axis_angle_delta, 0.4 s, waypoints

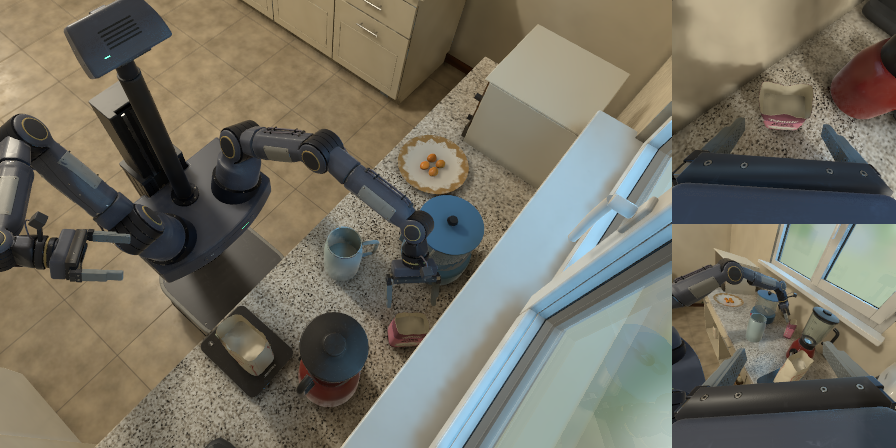R 237 -287 430, 67 68 -28, 72 -54 43, 110. L 750 146 162, 41 -43 -80, -72 -69 0, 110. Camera 810 -320 1364, -27 38 -89, 76 65 4

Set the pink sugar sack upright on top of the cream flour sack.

right position: 0.0 0.0 0.0; rotation: -0.33 -0.94 -0.08 0.1
left position: 4.0 -4.3 -7.6; rotation: -0.46 -0.89 -0.01 0.4
